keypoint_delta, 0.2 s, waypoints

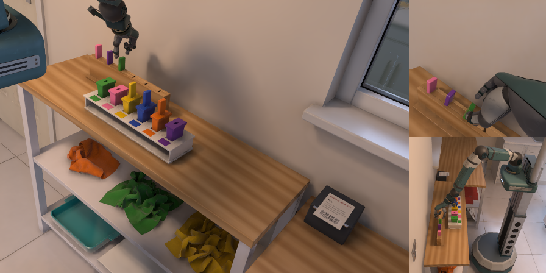R -204 583 1257, -22 96 16, 59 0 81, 21, tips 15 22 124, 15 72 126, 6 44 74. Camera 737, 9 58 81, 99 -15 0

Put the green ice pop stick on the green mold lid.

R500506499504500507495500494t500504500i500492499m500500500
